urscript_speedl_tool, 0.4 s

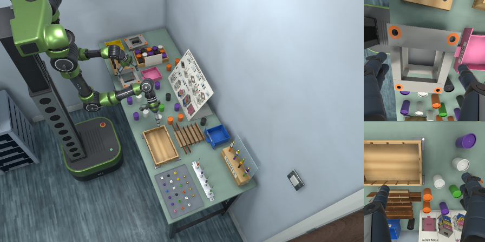R -80 1490 970, 0 100 0, -48 -1 88, 126, tips 0 -75 146, 12 74 147, -12 74 147. L -283 1537 1364, 0 100 0, 90 0 44, 126, tips 0 72 145, 12 -73 146, -12 -73 146. Base. Camera 1669, 6 84 53, 100 -7 0

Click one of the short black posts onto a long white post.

speedl(in_tool([0.000, 0.000, 0.000, 0.00, 0.00, 0.00]), a=5) # right
rq_move(0) # right
set_thumb([0.000, 0.000, 0.000]) # right
set_index([0.000, 0.000, 0.000]) # right
set_middle([0.000, 0.000, 0.000]) # right
speedl(in_tool([0.207, 0.058, 0.026, -0.01, 0.01, -0.38]), a=5) # left
rq_move(63) # left
set_thumb([0.000, -0.034, 0.000]) # left
set_index([0.000, 0.035, 0.001]) # left
set_middle([0.000, 0.031, 0.000]) # left
set_base([0.000, 0.000, 0.000])
